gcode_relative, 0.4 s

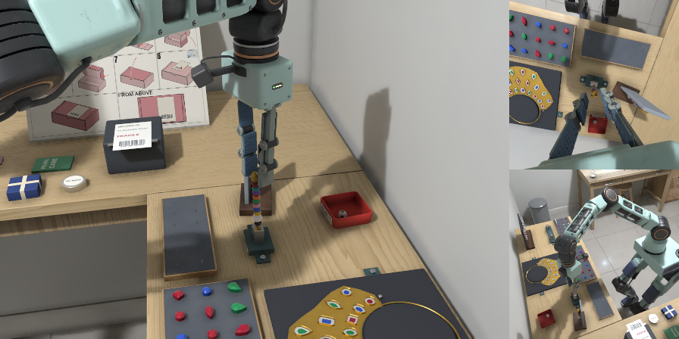R 597 60 153, -1 -1 -100, -35 94 0, 30. Base. Camera 404 -637 594, 22 82 -52, 96 -27 -2

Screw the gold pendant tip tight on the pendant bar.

G91 G1 X0.0 Y0.0 Z0.0 A0.0 B0.0 C0.3 S0.0
